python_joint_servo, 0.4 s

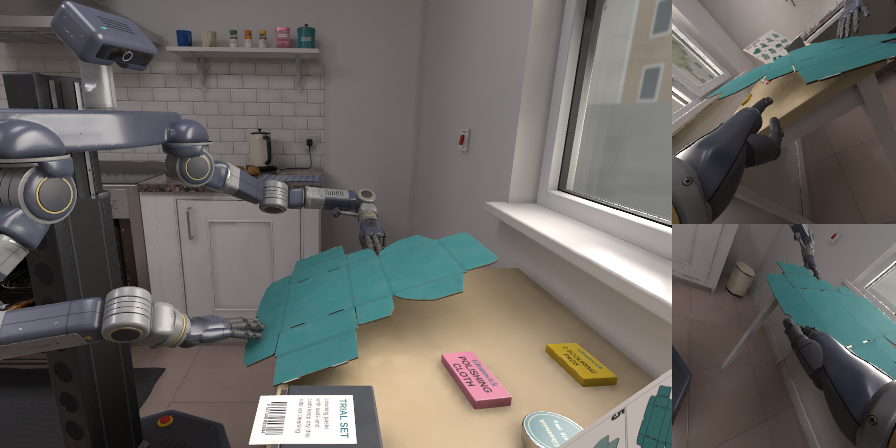R joints 89 45 -109 115 77 -56 -48, 356 -102 755, 9 23 -97, 33 91 25, 28, tips 56 104 74, 26 140 101, 4 154 102, -17 146 96, -39 121 88. L joints 60 67 -65 34 116 -90 -97, 539 415 804, 16 -34 -93, -40 84 -38, 50, tips 28 -83 88, 27 -144 97, 4 -154 102, -10 -37 58, -20 -34 58. Torso joints 476. Base. Camera 796 -693 1231, -30 92 -26, 95 32 1
right.servo_j([1.547, 0.785, -1.904, 2.002, 1.350, -0.975, -0.834])
right.gripper.move(0.028)
right.move_thumb(0.056, 0.104, 0.074)
right.move_index(0.026, 0.140, 0.101)
right.move_middle(0.004, 0.154, 0.102)
right.move_ring(-0.017, 0.146, 0.096)
right.move_little(-0.039, 0.121, 0.088)
left.servo_j([1.044, 1.176, -1.133, 0.597, 2.027, -1.577, -1.691])
left.gripper.move(0.050)
left.move_thumb(0.028, -0.083, 0.088)
left.move_index(0.027, -0.144, 0.097)
left.move_middle(0.004, -0.154, 0.102)
left.move_ring(-0.010, -0.037, 0.058)
left.move_little(-0.020, -0.034, 0.058)
torso.move(0.476)
base.move(0.000, 0.000, 0.000)

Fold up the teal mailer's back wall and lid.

right.servo_j([1.538, 0.784, -1.902, 1.999, 1.343, -0.977, -0.825])
right.move_thumb(0.055, 0.104, 0.075)
right.move_index(0.027, 0.143, 0.097)
right.move_middle(0.005, 0.153, 0.103)
right.move_ring(-0.018, 0.143, 0.099)
right.move_little(-0.040, 0.123, 0.085)
left.servo_j([0.972, 1.131, -1.168, 0.768, 2.018, -1.397, -1.543])
left.gripper.move(0.051)
left.move_thumb(0.028, -0.083, 0.087)
left.move_index(0.027, -0.144, 0.096)
left.move_middle(0.004, -0.153, 0.102)
left.move_ring(-0.010, -0.037, 0.059)
left.move_little(-0.020, -0.037, 0.055)
